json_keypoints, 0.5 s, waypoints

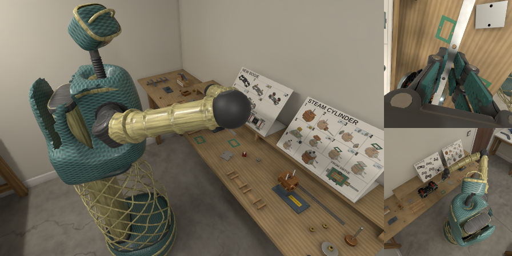R 640 -55 167, 31 7 -95, -92 -24 -32, 14. Base. Camera 226 -985 883, 19 78 -60, 96 -26 -4
{"arm": {"points": [602.2, -63.0, 280.9, 655.2, -51.1, 172.6, 624.2, -59.0, 161.8]}, "base": [0.0, 0.0, 0.000]}

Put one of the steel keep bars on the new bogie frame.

{"arm": {"points": [590.2, 132.6, 285.4, 620.3, 138.0, 168.9, 600.8, 133.3, 165.5]}, "base": [0.1, 0.0, 0.001]}
